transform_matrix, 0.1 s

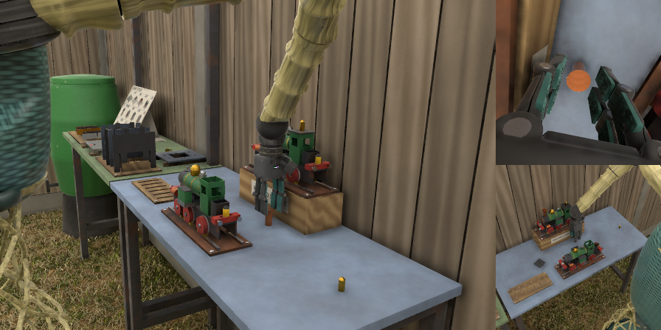R 726 -167 60, 0 0 -100, -96 28 0, 41. Base. Camera -166 -903 484, 71 65 -26, 68 -73 2
matrix: -0.282 -0.959 0.000 0.726 -0.959 0.282 0.000 -0.167 0.000 0.000 -1.000 0.060; gripper: 0.041
base: 0.000 0.000 0.000

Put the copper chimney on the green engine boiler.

matrix: -0.282 -0.959 0.002 0.726 -0.959 0.282 0.001 -0.167 -0.002 -0.002 -1.000 0.051
